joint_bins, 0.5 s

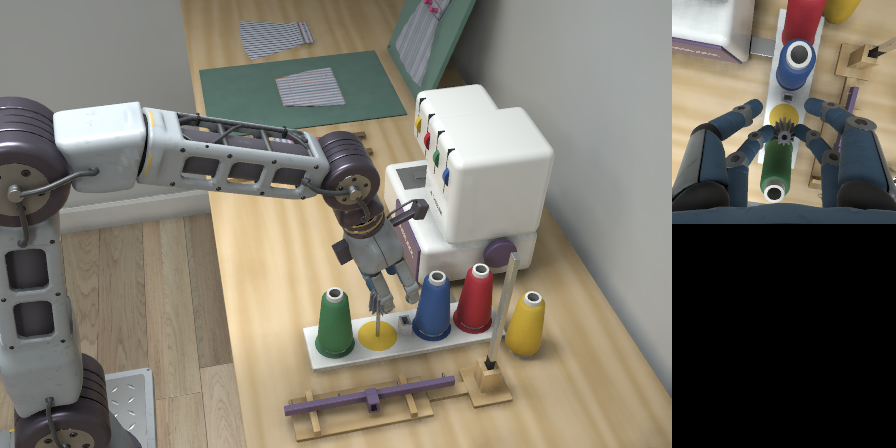R joints -6 1 110 2 51 83, 803 54 115, 29 6 -95, 19 -98 0, 46, tips 18 -31 147, 18 31 146, -18 19 150, -18 -19 150. Torso joints 151. Camera 560 -707 944, 16 73 -66, 98 -21 -1

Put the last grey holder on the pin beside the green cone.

127 135 144 128 105 128 93 128 128 128 128 128 128 128 128 128 128 128 128 128
